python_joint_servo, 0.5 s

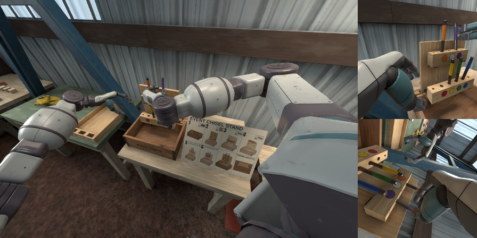R joints 93 58 -98 134 -6 -86 13, 660 -261 395, 67 -72 -17, 73 68 0, 18, tips 22 39 153, 30 77 154, 6 77 154. L joints 73 19 -56 59 114 -60 -34, 810 -77 259, -30 -56 -77, -53 77 -36, 69, tips 21 -13 153, 30 -102 154, 6 -103 154. Torso joints 551. Base. Head -32 44. Camera 122 -43 735, 61 -38 -69, -53 -85 0
right.servo_j([1.617, 1.018, -1.703, 2.342, -0.110, -1.500, 0.224])
right.gripper.move(0.018)
right.move_thumb(0.022, 0.039, 0.153)
right.move_index(0.030, 0.077, 0.154)
right.move_middle(0.006, 0.077, 0.154)
left.servo_j([1.268, 0.335, -0.977, 1.035, 1.993, -1.050, -0.596])
left.gripper.move(0.069)
left.move_thumb(0.021, -0.013, 0.153)
left.move_index(0.030, -0.102, 0.154)
left.move_middle(0.006, -0.103, 0.154)
torso.move(0.551)
base.move(0.000, 0.000, 0.000)
head.move(-0.560, 0.766)

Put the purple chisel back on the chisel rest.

right.servo_j([1.613, 1.038, -1.697, 2.302, -0.111, -1.448, 0.227])
left.servo_j([1.268, 0.335, -0.978, 1.036, 1.992, -1.050, -0.595])
